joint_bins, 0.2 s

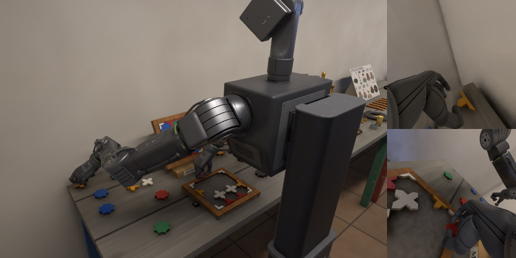R joints 68 30 -108 113 57 -35 3, 338 29 47, 0 0 -100, 1 100 0, 6, tips 15 25 90, 15 50 92, 6 37 53, -8 35 47, -18 35 43. L joints 45 38 -52 60 13 -75 127, 624 442 47, 41 3 -91, 8 -100 0, 22, tips 14 -15 91, 13 -64 91, 5 -37 62, -8 -34 55, -18 -33 50. Torso joints 802. Base. Camera -377 618 695, 73 -55 -41, -60 -80 0

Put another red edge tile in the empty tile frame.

129 127 127 126 131 129 125 0 128 128 128 128 128 128 128 128 128 128 128 128 128 128 128 129 126 128 124 128 130 127 71 128 128 128 128 128 128 128 128 128 128 128 128 128 128 128 128 127 128 128
